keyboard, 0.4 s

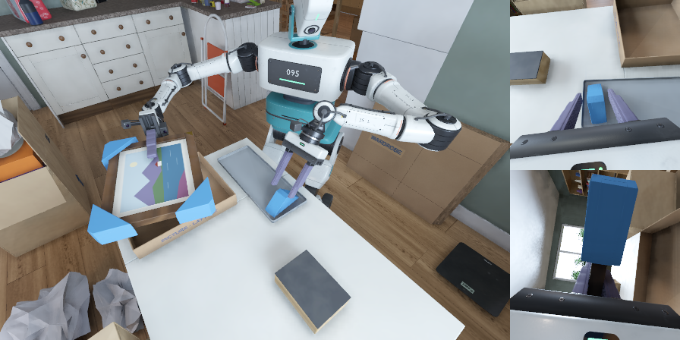R -302 459 527, 29 -1 -96, 0 100 -1, 20. L 71 593 524, -44 81 -38, -66 0 75, 63. Base. Camera 675, -2 70 72, 100 3 0

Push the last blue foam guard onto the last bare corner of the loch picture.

R> x20 L> f18 s1
